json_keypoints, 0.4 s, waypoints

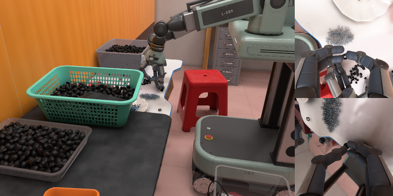R 474 153 28, -28 56 -78, 35 -70 -63, 0, tips 0 -1 141, 12 15 146, -12 15 146. L 515 224 81, 17 4 -98, 98 -14 17, 3, tips 0 12 129, 12 -7 130, -12 -8 131. Camera 303 1322 540, 18 -88 -44, -98 -20 0
{"right": {"points": [507.3, 85.3, 121.6, 470.4, 159.9, 34.5, 477.4, 146.0, 22.0], "thumb": [0.0, -0.6, 141.0], "index": [11.5, 15.0, 146.3], "middle": [-11.5, 15.0, 146.3]}, "left": {"points": [493.8, 219.1, 199.5, 525.8, 222.0, 83.3, 503.4, 225.4, 79.5], "thumb": [0.0, 12.2, 129.4], "index": [11.5, -7.2, 130.2], "middle": [-11.5, -8.3, 130.8]}}

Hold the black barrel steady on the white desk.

{"right": {"points": [507.2, 86.5, 120.8, 470.3, 161.1, 33.8, 477.2, 147.2, 21.2], "thumb": [0.0, -0.2, 140.7], "index": [11.5, 15.1, 146.2], "middle": [-11.5, 15.1, 146.2]}, "left": {"points": [462.2, 201.3, 140.2, 477.7, 196.8, 20.8, 457.0, 197.9, 19.9], "thumb": [0.0, 10.8, 128.8], "index": [11.5, -7.5, 130.3], "middle": [-11.5, -6.3, 129.8]}}
